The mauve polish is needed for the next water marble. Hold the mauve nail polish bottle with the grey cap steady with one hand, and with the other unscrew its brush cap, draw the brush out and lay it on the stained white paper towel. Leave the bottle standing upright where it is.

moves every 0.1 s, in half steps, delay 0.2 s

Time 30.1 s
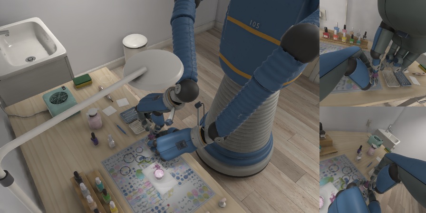C545 R490711427500600500417500555000t527557698i529594700m511570619r482565607e531601510 L492725423450564559577500564010t527451697i529402700m511428601r481431590e601590406

Rt501510497i501492497m500499495
Rm500500495r500500495
Ri501492498m500500495r500500495
Rm500500495r500501495
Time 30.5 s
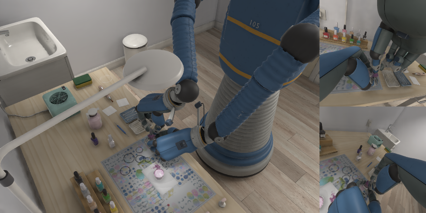C545 R490711427500600500417500555000t527558697i530592699m511570614r482565602e531601510 L492725424450564559577500564010t527451697i529402700m511428601r481431590e601590406

Rm500500495r500501496
R502496504500496500500t501509497i502491497m500500495r500501496
R500496503500480500500t501510497m500500495r500501496
R499496504500460500500m500500495r500501496
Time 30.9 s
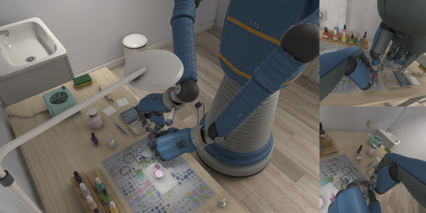C545 R490711427500600500417500555000t527557697i530592699m511570608r482566596e531601510 L492725424450564559577500564010t527451697i529402700m511428601r481431590e601590406

R498496503498436499500
R499496504498420499500m500502497r500502498 Li502513496
R499496504500412497500
R502496504500410497500
